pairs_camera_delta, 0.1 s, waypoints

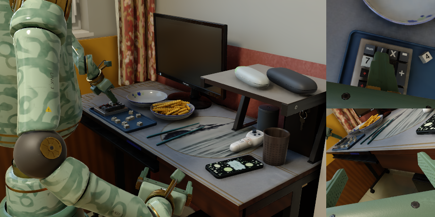R 11 189 1017, 14 -25 96, 95 30 -5, 110. L -211 -38 1634, 46 65 61, 60 28 -75, 0. Base. Camera 579, -1 -94 -35

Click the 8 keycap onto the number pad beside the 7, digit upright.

R: position x=+1 y=+0 z=+1 rotation rx=-0.1 ry=+0.0 rz=+0.0 | L: position x=-1 y=+11 z=+4 rotation rx=+0.2 ry=-0.2 rz=+0.1 | base forward=+0 left=+0 turn_left=+0.0
